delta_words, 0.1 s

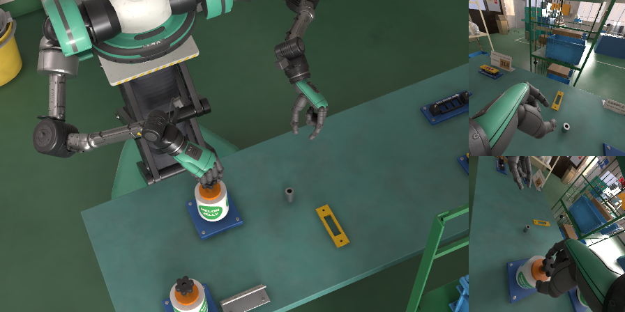R -184 1635 1069, 0 100 1, 95 1 -32, 33, tips 15 14 124, 16 81 126, 7 44 74, -10 40 66, -22 39 59. L 77 1618 1181, -30 74 -60, -90 0 45, 17, tips 15 -24 124, 15 -70 125, 7 -43 74, -10 -40 66, -22 -39 59. Base. Camera 1813, -5 82 57, 100 7 0

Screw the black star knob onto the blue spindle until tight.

R left 2 down 1 near 16 tipaway 0 open 1t500500500i499503500m500500500r500501499l500499499 L right 0 open 1t500500500i500500500m500500500r500500500l500500500 B500500500
